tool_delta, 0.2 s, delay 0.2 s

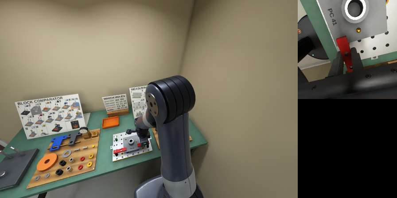R -38 658 346, 0 100 -1, -26 1 97, 19. Base. Camera 706, 0 61 79, 100 0 0

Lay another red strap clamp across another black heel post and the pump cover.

R500500507500500500481 B500500500
